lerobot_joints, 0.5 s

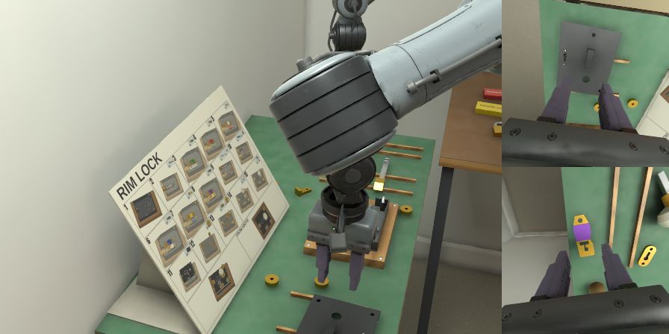R joints 62 67 -99 91 -55 -11 102, 389 -446 55, 0 0 -100, -16 99 0, 45. L joints 83 60 -124 133 -61 -29 63, 256 266 132, 0 0 -100, 100 -7 0, 40. Torso joints 593. Base. Camera 124 1078 826, 27 -81 -52, -95 -31 -2
{"right_j1.pos": 61.8, "right_j2.pos": 67.2, "right_j3.pos": -99.0, "right_j4.pos": 91.3, "right_j5.pos": -54.7, "right_j6.pos": -11.3, "right_j7.pos": 102.3, "right_grip.pos": 48, "left_j1.pos": 82.7, "left_j2.pos": 59.7, "left_j3.pos": -123.6, "left_j4.pos": 133.3, "left_j5.pos": -60.9, "left_j6.pos": -29.1, "left_j7.pos": 62.9, "left_grip.pos": 42, "t1.pos": 592.8, "forward.pos": 0.0, "left.pos": 0.0, "turn_left.pos": 0.0}

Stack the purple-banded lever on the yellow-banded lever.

{"right_j1.pos": 59.2, "right_j2.pos": 64.9, "right_j3.pos": -99.4, "right_j4.pos": 87.5, "right_j5.pos": -51.6, "right_j6.pos": -11.0, "right_j7.pos": 100.8, "right_grip.pos": 43, "left_j1.pos": 82.7, "left_j2.pos": 59.5, "left_j3.pos": -123.6, "left_j4.pos": 133.2, "left_j5.pos": -60.9, "left_j6.pos": -29.1, "left_j7.pos": 63.1, "left_grip.pos": 42, "t1.pos": 592.9, "forward.pos": 0.0, "left.pos": 0.2, "turn_left.pos": 0.0}
